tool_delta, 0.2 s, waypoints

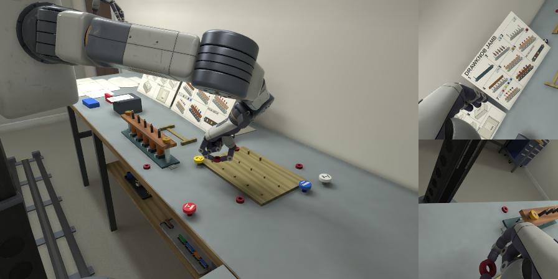R 21 432 780, 1 100 0, -97 1 25, 9, tips 18 30 106, 18 63 108, 7 45 63, -10 43 56, -22 42 51. L -434 76 1361, 0 100 0, -99 0 -13, 96, tips 15 12 123, 21 -106 124, 4 -106 125, -13 -107 122, -28 -104 102. Base. Camera 509, 0 42 91, 100 1 0

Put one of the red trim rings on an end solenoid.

R474554486499500501491t499505497i501494497m500499500r500500500l500500500 L500500500500501499500 B500500500
